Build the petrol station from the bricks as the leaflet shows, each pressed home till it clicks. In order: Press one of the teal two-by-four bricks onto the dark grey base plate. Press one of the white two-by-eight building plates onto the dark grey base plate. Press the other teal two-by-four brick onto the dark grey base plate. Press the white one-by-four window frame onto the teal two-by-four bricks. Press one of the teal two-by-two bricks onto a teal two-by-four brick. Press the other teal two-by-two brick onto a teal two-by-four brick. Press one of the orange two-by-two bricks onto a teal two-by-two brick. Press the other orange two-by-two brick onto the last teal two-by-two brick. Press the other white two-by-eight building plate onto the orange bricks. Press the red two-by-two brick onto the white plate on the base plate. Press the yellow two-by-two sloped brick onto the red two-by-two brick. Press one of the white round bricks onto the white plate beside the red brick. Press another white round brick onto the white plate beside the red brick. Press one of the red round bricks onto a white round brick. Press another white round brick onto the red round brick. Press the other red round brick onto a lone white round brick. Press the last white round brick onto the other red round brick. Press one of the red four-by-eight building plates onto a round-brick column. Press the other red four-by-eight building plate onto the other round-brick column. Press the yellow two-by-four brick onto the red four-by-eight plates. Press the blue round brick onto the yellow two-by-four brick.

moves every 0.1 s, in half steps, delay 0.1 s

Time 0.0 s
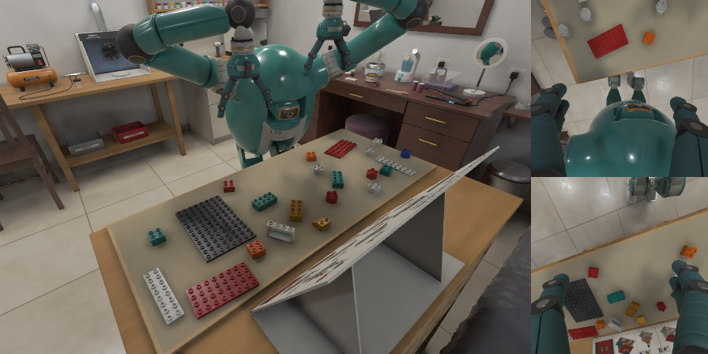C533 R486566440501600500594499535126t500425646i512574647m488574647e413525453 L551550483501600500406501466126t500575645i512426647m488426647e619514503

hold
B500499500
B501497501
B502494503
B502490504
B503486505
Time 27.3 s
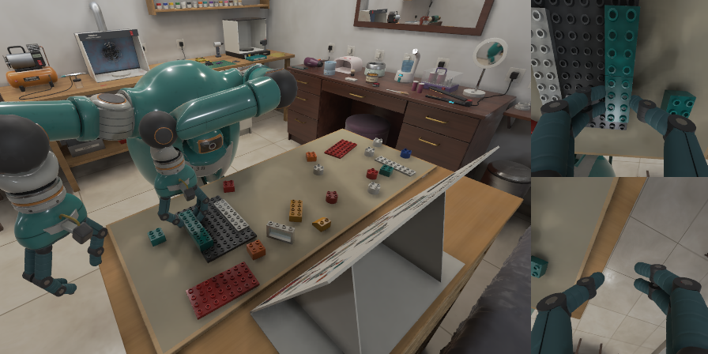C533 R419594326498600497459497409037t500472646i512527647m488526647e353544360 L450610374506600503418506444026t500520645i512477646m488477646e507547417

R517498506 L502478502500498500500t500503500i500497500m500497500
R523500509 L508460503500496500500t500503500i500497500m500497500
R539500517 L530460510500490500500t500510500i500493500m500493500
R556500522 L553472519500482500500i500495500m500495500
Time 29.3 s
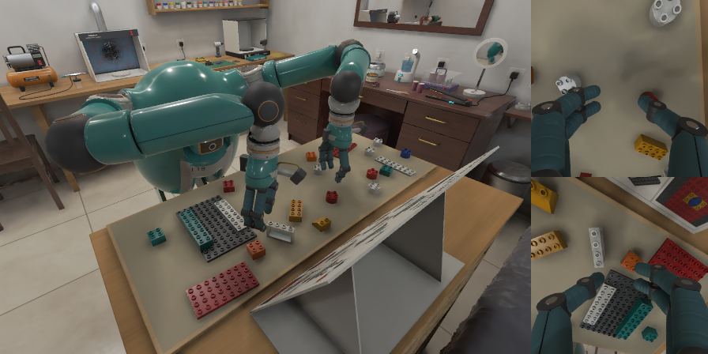C533 R499595360498600497459496409037t500472646i512527647m488526647e426548351 L548602411500600505528504404047t500532645i512468646m488468646e567541481

R523524509 L626500545498454498500e506504558
R507508503 L621500543498456498500e502500546
R500500500 L613500543500460500500
L600504538500464500500
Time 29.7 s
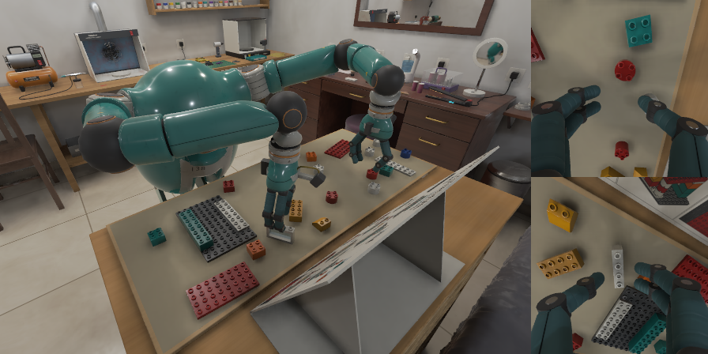C533 R506600363498600496459496409037t500472646i512527647m488526647e433550354 L576602421498600503559504419047t500532645i512468646m488468646e568542494

L572512526500474498500
L545520516500484498500
L519514505500492498500
L506506501
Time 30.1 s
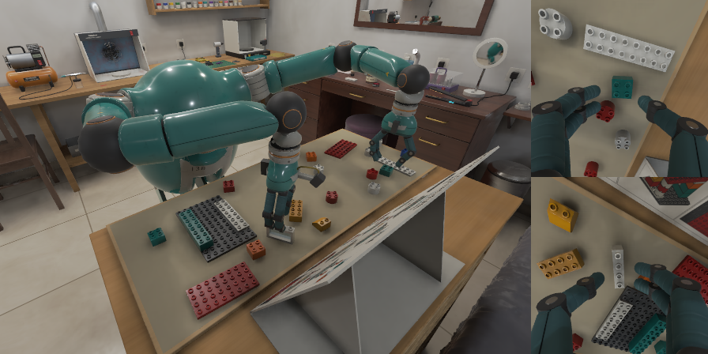C533 R506600363499600496459496409037t500472646i512527647m488526647e433550354 L592604427497600503574504433047t500532645i512468646m488468646e569544497

L500500500
hold
R500504500t500504500i500495500m500496500
R500522502t500505500i500494500m500495500
R500542502t500505500m500495500
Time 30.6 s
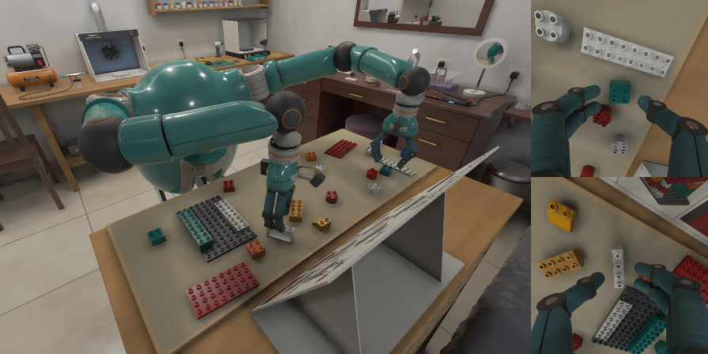C533 R506600363499600496459496409036t500473646i512526647m488526647e433550354 L593605428498600503575503434047t500532645i512468646m488468646e569545497

R500552500t500505500i500494500m500495500
R500550500t500505500i500494500m500495500
R498532500t500505500i500494500m500495500
Rt500505500i500494500m500495500
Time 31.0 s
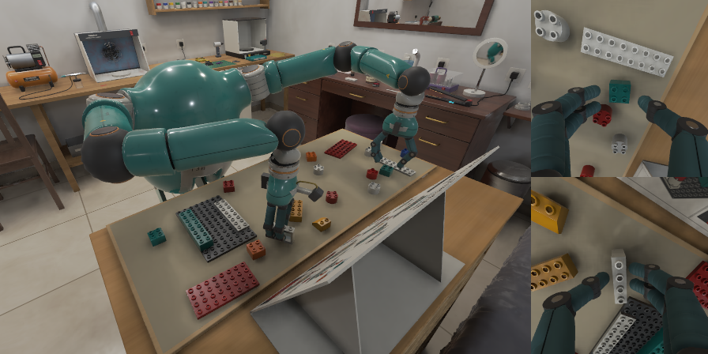C533 R506610363498600496459496409023t500479646i512519647m488520647e433555353 L593605428498600503575503434047t500532645i512468646m488468646e569545497

Rt500505500i500494500m500495500
Rt500505500i500494500m500495500
Rt500505500i500494500m500495500
Rt500505500i500494500m500495500
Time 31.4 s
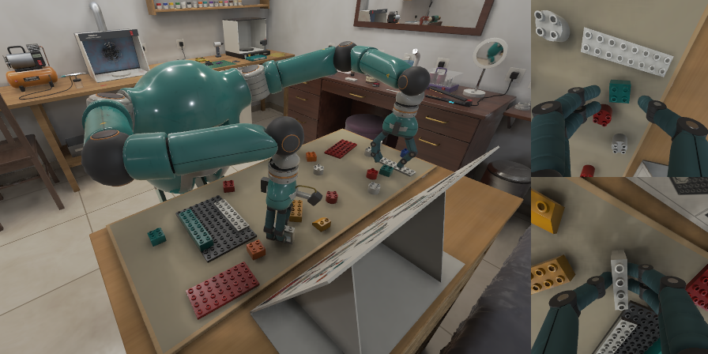C533 R506612363499600496459496409010t500485646i512512647m488514647e432556353 L593605428498600502575503434047t500532645i512468646m488468646e569544497

Rt500505500i500494500m500495500
Rt500505500m500495500
Rt500505500m500494500
R500496502t500509495i500491495m500493496
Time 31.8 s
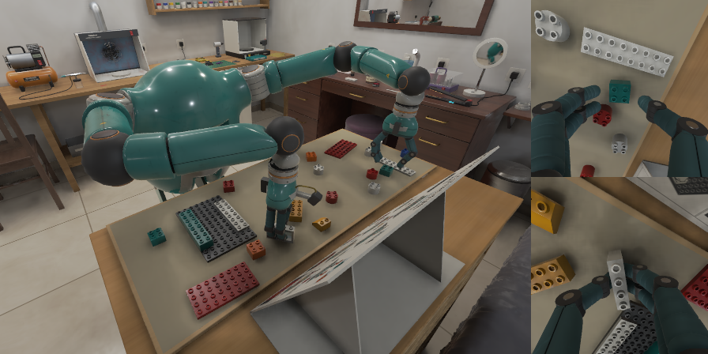C533 R506611363499600496459496409000t500490646i512507648m488509647e432556353 L593605428498600502575503434047t500532645i512468646m488468646e569544497

R498476502t500519489i500483491m500485492
R492454501500502500500t500526483i500477487m500480488
R472442502500510500500i500479488
R444444506500518500500i500478488
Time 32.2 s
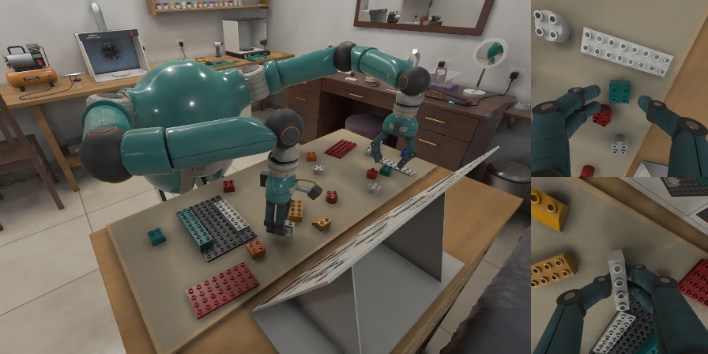C533 R505606363499600497458496409000t500492645i512505647m488506646e432553353 L593605428498600503575503434047t500532645i512468646m488468646e569545497

R415464512500528500500m500481490
R391488515500536500500
R379500517500538500500
R377500517502540500500e389486483
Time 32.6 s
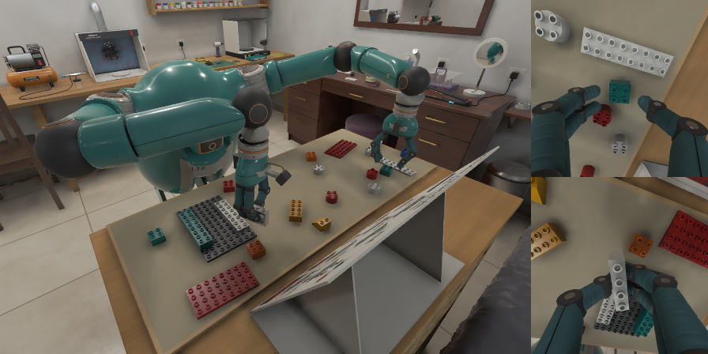C533 R488599366498600496442496419000t500493645i512505647m488506646e417549348 L593605428498600502575503434047t500532645i512468646m488468646e569545497

R383502517502538502500e392486493
R397504515500534502500e403488500
R425514511500524502500
R454516506500516500500
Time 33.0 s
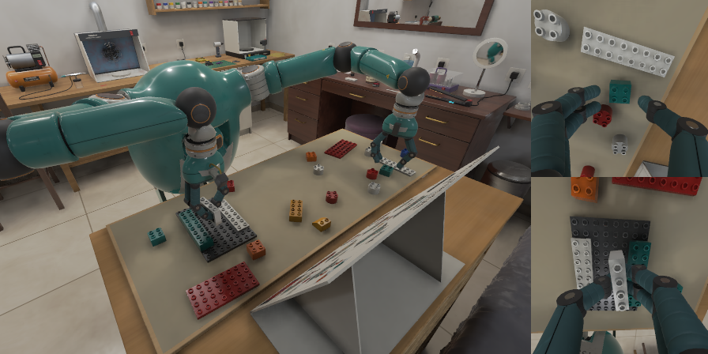C533 R463599369498600497422497438000t500493645i512505647m488506646e394546346 L592605428498600503575504434047t500532645i512468646m488468646e569545497

R478516505
R494506501502502502500
hold
R500500500
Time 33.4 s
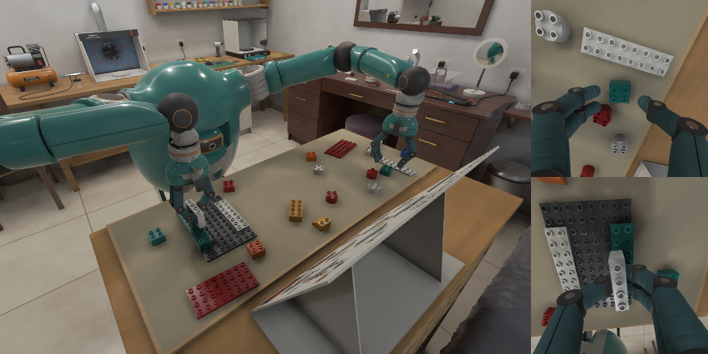C533 R457602370497600498417497444000t500493645i512505647m488506646e388547346 L593605428498600502575503434047t500532645i512468646m488468646e569545497

R500502500 L500502500t500497500i500504500m500504500
R500508500498506498500 L500512500t500496500i500505500m500505500
R500514500498510498500 L498522500
R500514500500508498500 L498528500t500496500i500505500m500505500
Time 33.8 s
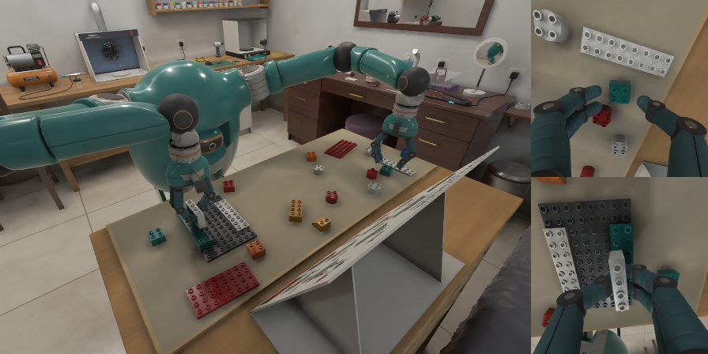C533 R457602370498600498416497445000t500493645i512505647m488506646e388547346 L593606428498600503575503434042t500530645i512471646m488471646e569545497

R500512500 L500528500t500496500i500505500m500504500
R500514500 L500518500m500504500
R500514500 Lt500496500i500505500m500504500
R500518500 Lt500496500i500504500m500504500
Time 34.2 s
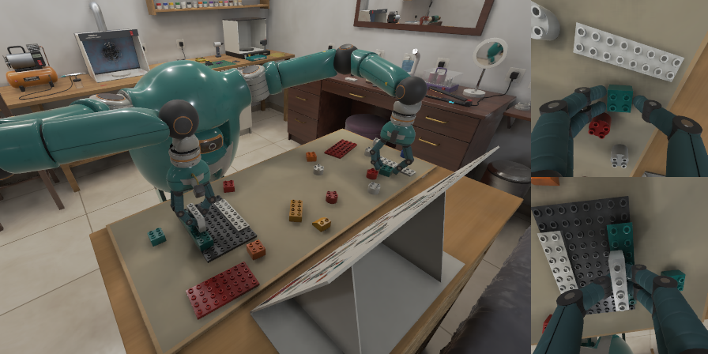C533 R457605370498600498415497448000t500493645i512505646m488506646e387548346 L592611428498600503575503434033t500526645i512476646m488476646e569547497

R500524500 L500496498i500505500m500504500
R500526500 L500480498t500500501i500501500m500501500
R498530500 L500464498t500490497i500508498m500508498
R498532500 L502470498t500478491i500515494m500515494
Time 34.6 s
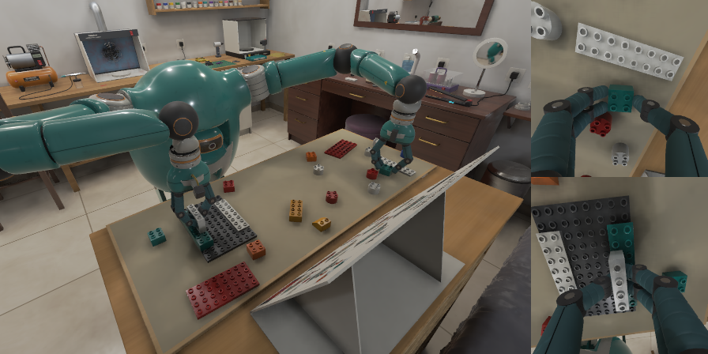C533 R457606370499600497415498448000t500493644i512505646m488506646e387549346 L592609428498600503575503434029t500525646i512479647m488478647e569546497

Lt500472487i500521492m500521492
L502500498500502502500i500521492
Lt500473488i500522491m500521492
L502502498500500500500
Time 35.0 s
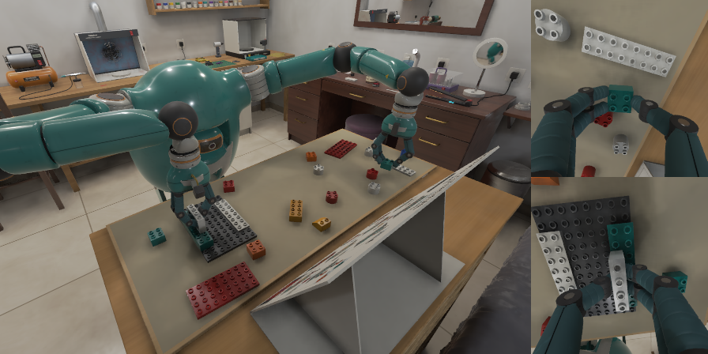C533 R457606370499600497415498448000t500493644i512505646m488506645e387549346 L592605428497600502575503434025t500522644i512480646m488479646e569545497

hold
R500530500t500519489i500483492m500485493 L499496496
R500524500t500507497i500494498m500495498 L486478488500506500500
R500516500t500499500i500501500m500501500 L464462475500516500500e495480491
R500510500t500498500i500502500m500502500 L434466459500528500500e495478477
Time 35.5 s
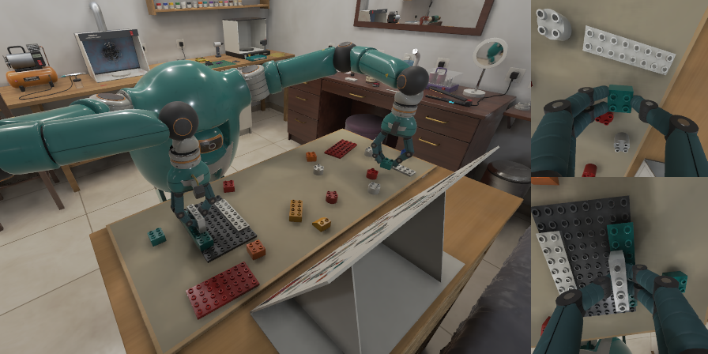C533 R457606370499600497415498448000t500493644i512505646m488507645e387549346 L591604427497600502574503432025t500522645i512480646m488479646e569545497

R500504500t500497500i500504501m500503501 L406478447502538500500
R500500500t500496500i500505501m500505501 L391490441502544500500
R500496500t500486500i500517501m500515501 L386498437500546502500
R500476500t500479501i500527500m500524501 L386500439498544502500
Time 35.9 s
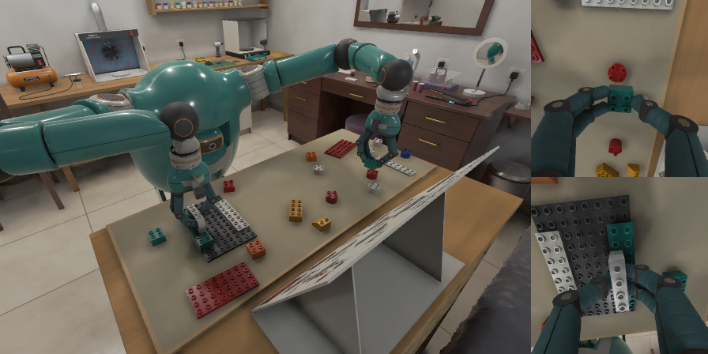C533 R457606370498600498415497448002t500489644i512508646m488509645e387549346 L573598417499600503554504416025t500522645i512480646m488479646e568541489

R500452500t500482501i500522500 L386500439498544500500e486492433
R496434499i500512500m500512500 L386500439500546500500e479488420
R487432494t500495500m500504500 L386502437500546502500
R459456480 L388502439500544502500
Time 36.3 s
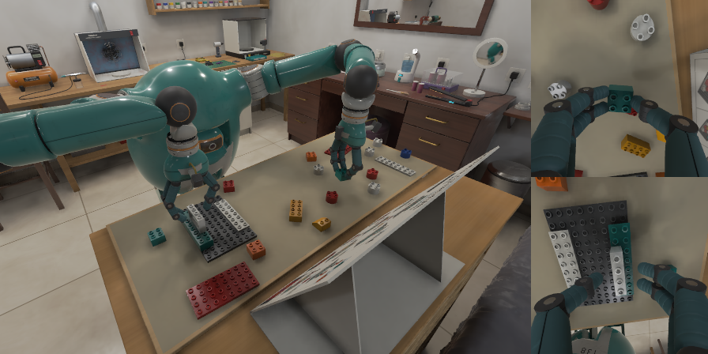C533 R457597370498600498415497448045t500469645i512532646m488531646e387545347 L548598403500600504522503403025t500522645i512480646m488479646e565540474

R430484465500498502500e416488520 L386500439500546500500
R402498451500496502500 L386500439500546500500
R389500445 L386500437498546500500
R383502442500498502500 L388500437498544502500e437498414
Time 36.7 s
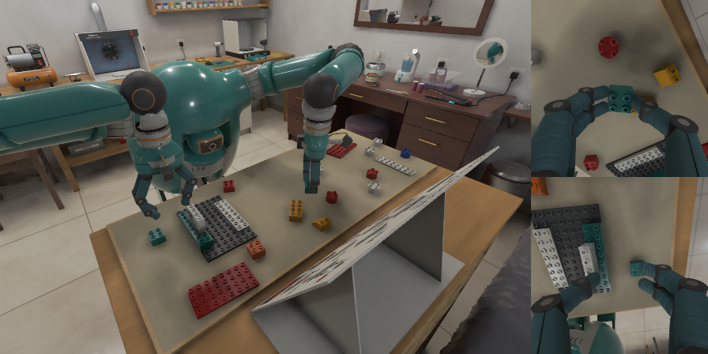C533 R443591363498600498415497447048t500467645i512532646m488532646e371542351 L524598390501600504488504401025t500522645i512480646m488479646e557540455

R383500442500496502500 L388500439500544502500
R387500445 L388500439500544500500
R394504448500498502500 L386502439498546500500
R417512459500498502500 L388500439498546500500
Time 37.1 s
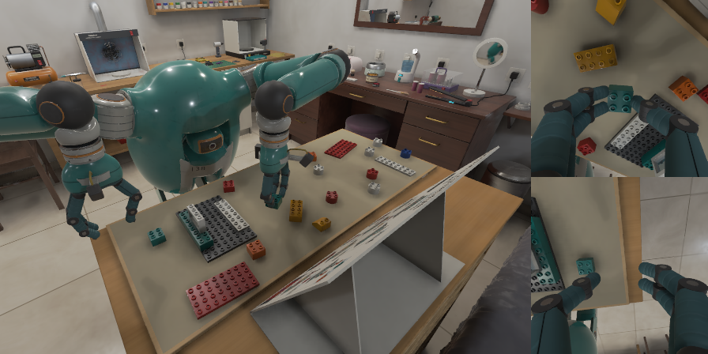C533 R418591350498600498416497445048t500467645i512532646m488532646e346541366 L499598377502600504456504410025t500522645i512480646m488479646e541541436

R446520473500498502500 L388500437498546500500
R476514487 L390502439498544500500
R493506497 L397504444498540500500
L421512459498532500500
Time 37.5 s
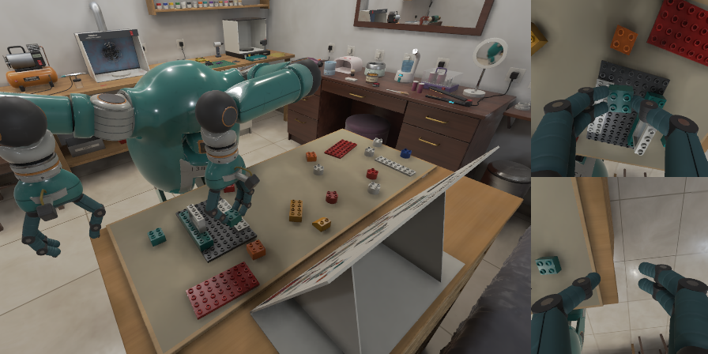C533 R406594344497600498417497444048t500467645i512532646m488532646e338540374 L475599363502600503429504430025t500522645i512480646m488479646e519543422

L448520473498522500500
L478516485
L495506495
hold
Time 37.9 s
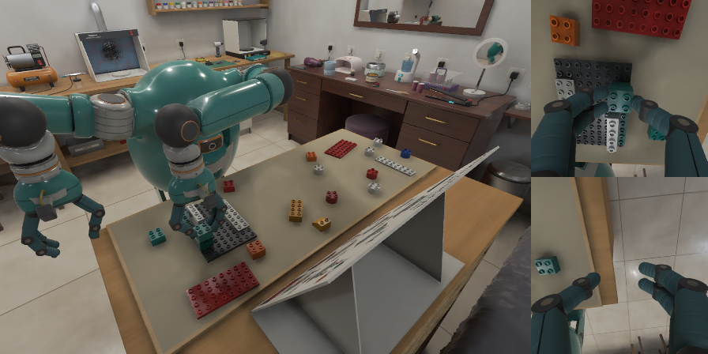C533 R405594344497600498417496444048t500467645i512532646m488532646e338540374 L463601357503600502418504443025t500522645i512480646m488479646e504546417

hold
L497504507
L493508511
L495512509500500498500
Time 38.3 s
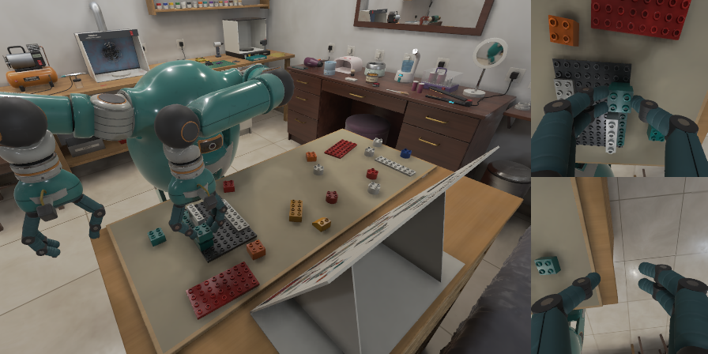C533 R406594344497600498417496444048t500467645i512532646m488532646e338540374 L463602357503600502418503443025t500522645i512480646m488479646e505546417

L499514504
L498516500
L500516500
L500522500
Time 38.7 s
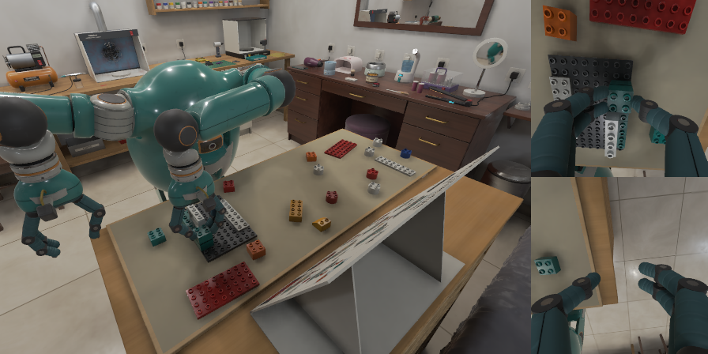C533 R406594344497600498417496444048t500467645i512532646m488532646e338540374 L462604358504600502418504443025t500522644i512480646m488479646e505547417

L500526500
L500522500
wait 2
R502500498 L500514500t500486495i500511497m500511497
R504500499 L500506500t500501500i500501500m500501500
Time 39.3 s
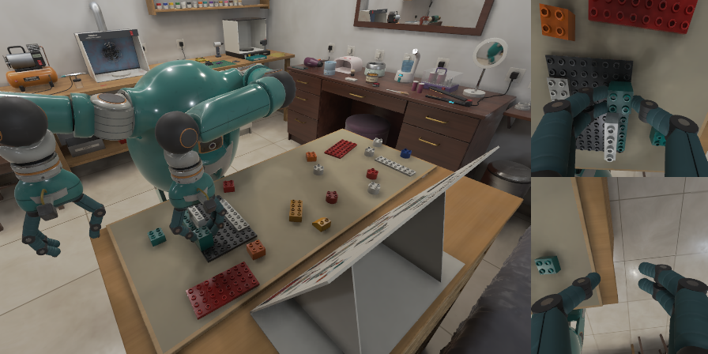C533 R406594344497600498417496444048t500467645i512532646m488532646e338540374 L462605358504600501418504443025t500522644i512480646m488479646e506548417

R508500503 L500502500t500501500i500499500m500499500
R511500507 L500496500t500502500i500498500m500498500
R514500510 L500476500t500503500i500497500m500497500
R516500512 L505452505t500508500i500491500m500491500
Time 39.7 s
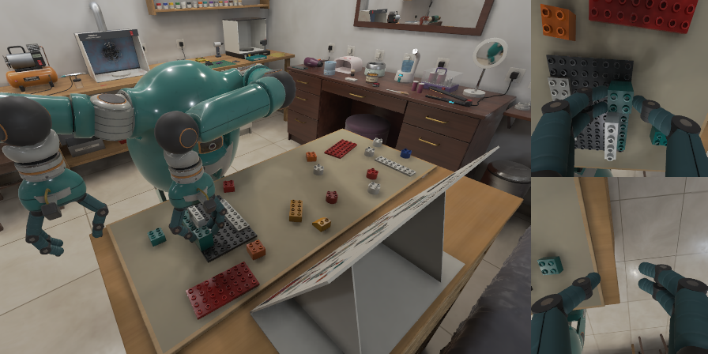C533 R407594345497600498417496444048t500467645i512532646m488532646e339540373 L462605358504600502418504443030t500525645i512478646m488477646e506547417

R529500522 L519434523500504500500i500491500
R545502534 L534430544500508500500
R561506544 L556452567500512502500t500502500
R570512549 L571482587500516500500t500501501e610478551
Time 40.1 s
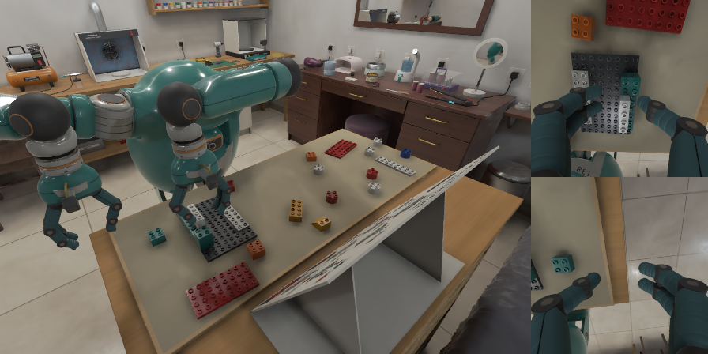C533 R413594350497600498417496444048t500467645i512532646m488532646e343541369 L466592363504600501416504445045t500532645i512469646m488469646e512540420

R574526552 L579496600502518500500e614484563
R574540554e567514448 L581500604502518502500e611492569
R559546544e559510459 L583502603502518502500e604498578
R538542529500500498500 L584502605502518500500
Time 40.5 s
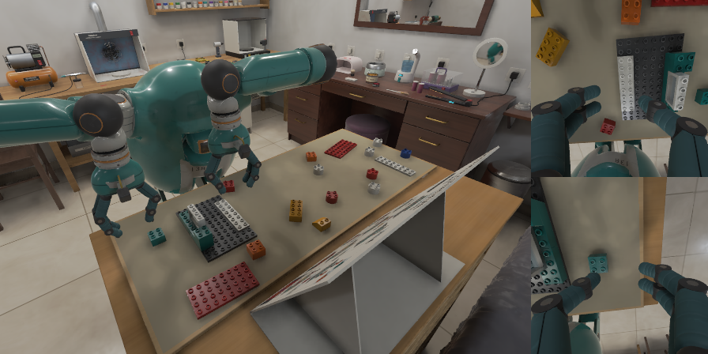C533 R428599361497600498417496444048t500467645i512532646m488532646e356544358 L482590383504600500410503456047t500533646i512468646m488469646e535536433

R518526514 L582500606502518500500
L581500604502518500500
L583502601502518500500
L583502603504518499500e562506621
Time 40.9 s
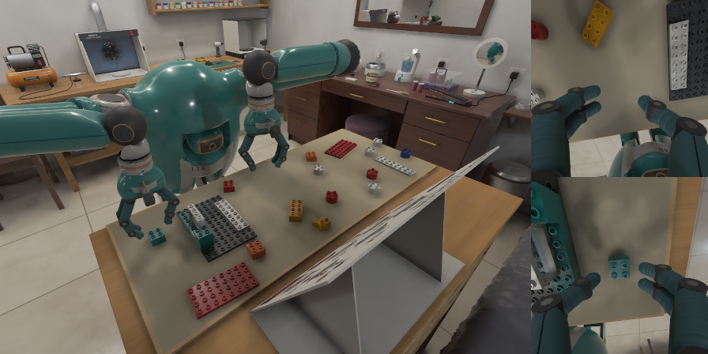C533 R434605365497600498417497444048t500467645i512532646m488532646e361545354 L500590405504600499405503469047t500533646i512468646m488469646e555537454

L583500603504518499500e551504632
R500500500 L583500601502518500500e541508644
L581508602502518500500e527514650
L581518600502518500500e510512656
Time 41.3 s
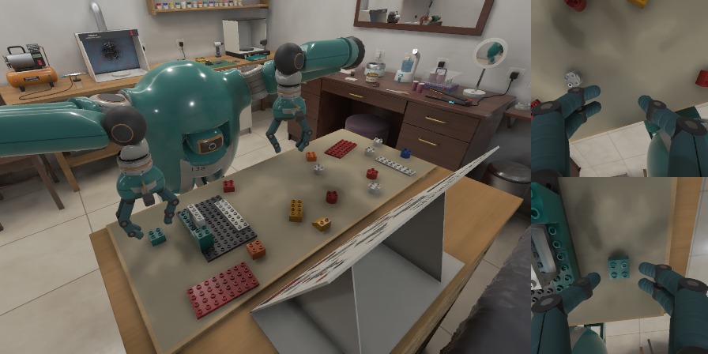C533 R434605365498600498417497444048t500467645i512532646m488532646e361545355 L518590428504600500402503482047t500533646i512468646m488469646e566539482

L576540592500516500500
L566562582500514500500
L547562558502510500500
L529548536502506500500
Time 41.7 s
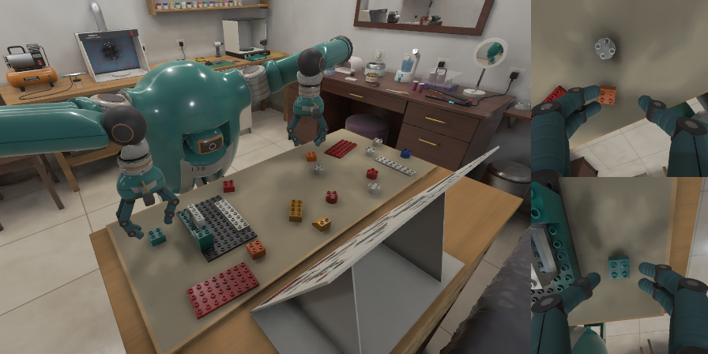C533 R434605365498600498417497444048t500467645i512532646m488532646e361545355 L534598448503600499400503494047t500533646i512468646m488469646e566542515

L514526516
L505508503500502498500
L500502500
L498500500500500500500
